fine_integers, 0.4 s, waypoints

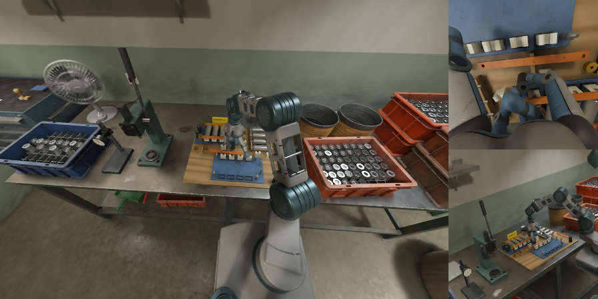R 608 164 890, 0 0 -100, 79 62 0, 84, tips 0 -126 135, 21 0 160, 0 -24 99, -21 0 160. Base. Head 4 50. Camera 17 170 1544, 63 5 -77, 8 -100 0
60827,16412,89021,13716,28252,-18,8371,0,-12627,13548,2077,0,15996,0,-2356,9852,-2096,0,15968,0,0,0,782,8797

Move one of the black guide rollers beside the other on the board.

57924,11615,94602,13724,28247,-6,8347,0,-12653,13519,747,0,15497,0,-2347,9919,-812,0,15390,-2,0,-2,775,8796
